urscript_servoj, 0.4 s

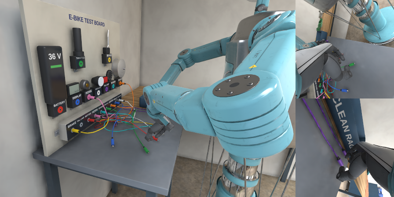R joints 78 27 -117 87 81 -100 147, 345 -263 16, -48 0 -88, 0 -100 0, 21, tips 17 21 107, 17 70 108, 6 43 74. L joints 48 63 -69 121 77 -51 -71, 374 197 91, 41 1 -91, 37 91 17, 11, tips 18 -28 107, 17 -66 108, 6 -43 74. Torso joints 337. Base. Camera 240 745 429, 27 -92 -30, -96 -29 4
servoj([1.3654, 0.4784, -2.0403, 1.5167, 1.4188, -1.7523, 2.5646]) # right
rq_move(200) # right
set_thumb([0.017, 0.021, 0.107]) # right
set_index([0.017, 0.070, 0.108]) # right
set_middle([0.006, 0.043, 0.074]) # right
servoj([0.8426, 1.1030, -1.1983, 2.1167, 1.3460, -0.8968, -1.2443]) # left
rq_move(225) # left
set_thumb([0.018, -0.028, 0.107]) # left
set_index([0.017, -0.066, 0.108]) # left
set_middle([0.006, -0.043, 0.074]) # left
set_torso([0.337])
set_base([0.000, 0.000, 0.0000])

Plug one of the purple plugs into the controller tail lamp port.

servoj([1.3599, 0.4747, -2.0412, 1.5054, 1.4156, -1.7483, 2.5599]) # right
rq_move(206) # right
set_thumb([0.017, 0.022, 0.106]) # right
set_index([0.017, 0.066, 0.108]) # right
set_middle([0.006, 0.043, 0.075]) # right
rq_move(224) # left
set_index([0.018, -0.066, 0.107]) # left
set_middle([0.006, -0.043, 0.073]) # left
